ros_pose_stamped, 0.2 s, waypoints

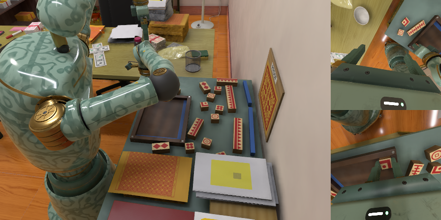R 399 97 840, 0 0 -100, 34 94 0, 30. L 419 301 1041, 1 0 -100, 0 -100 0, 110. Base. Camera 364 -741 1511, 8 73 -68, 98 -17 -6
right_pose: {position: {x: 0.3987, y: 0.0970, z: 0.8402}, orientation: {x: 0.170, y: 0.985, z: 0.000, w: 0.001}}
right_gripper: {position: 0.0298}
left_pose: {position: {x: 0.4191, y: 0.3007, z: 1.0413}, orientation: {x: -1.000, y: -0.001, z: -0.003, w: 0.000}}
left_gripper: {position: 0.1100}
base: {forward: 0.0000, left: 0.0000, turn_left: 0.000}

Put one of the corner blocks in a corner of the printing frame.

right_pose: {position: {x: 0.3989, y: 0.0972, z: 0.8400}, orientation: {x: 0.171, y: 0.985, z: 0.001, w: 0.000}}
right_gripper: {position: 0.0448}
left_pose: {position: {x: 0.4192, y: 0.3006, z: 1.0413}, orientation: {x: -1.000, y: -0.001, z: -0.003, w: 0.001}}
base: {forward: 0.0002, left: 0.0000, turn_left: 0.000}
